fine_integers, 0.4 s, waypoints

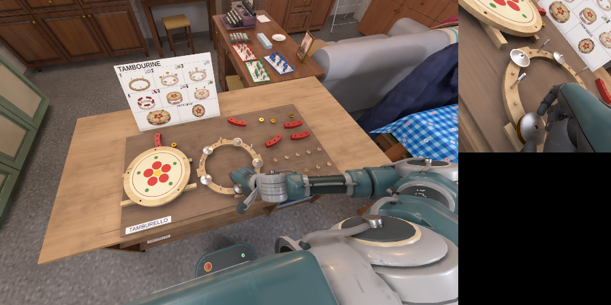R 340 -127 38, 0 0 -100, 91 42 0, 24, tips 16 19 107, 16 74 108, 7 44 67, -9 41 61, -21 40 55. Base. Camera 119 -23 680, 52 -14 -84, -27 -96 0
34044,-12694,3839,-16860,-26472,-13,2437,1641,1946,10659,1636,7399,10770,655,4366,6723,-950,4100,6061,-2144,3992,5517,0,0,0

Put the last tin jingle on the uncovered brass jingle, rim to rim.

34049,-12746,3419,-16862,-26473,-24,958,1644,2328,10549,1744,7027,10668,653,4367,6713,-955,4114,6040,-2121,3991,5513,-9,10,0
